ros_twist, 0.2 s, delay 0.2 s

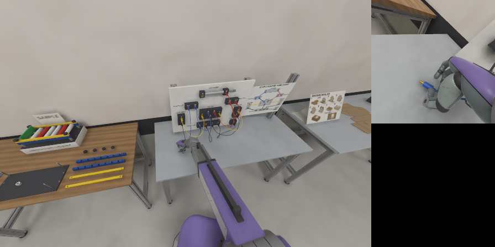R 611 359 22, -9 8 -99, 66 75 0, 12, tips 18 26 104, 18 69 105, 6 36 86, -9 31 78, -19 32 71. Base. Camera 37 189 920, 70 15 -70, 21 -98 0

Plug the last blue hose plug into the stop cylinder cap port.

twist: {linear: {x: -0.001, y: 0.000, z: -0.045}, angular: {x: 0.00, y: 0.00, z: 0.00}}
gripper: {position: 0.012}
thumb: {thumb_x: 0.000, thumb_y: 0.000, thumb_z: 0.000}
index: {index_x: 0.000, index_y: 0.000, index_z: 0.000}
middle: {middle_x: 0.000, middle_y: 0.000, middle_z: 0.000}
ring: {ring_x: 0.000, ring_y: 0.000, ring_z: 0.000}
little: {little_x: 0.000, little_y: 0.000, little_z: 0.000}
cmd_vel: {linear: {x: 0.000, y: 0.000}, angular: {z: 0.00}}
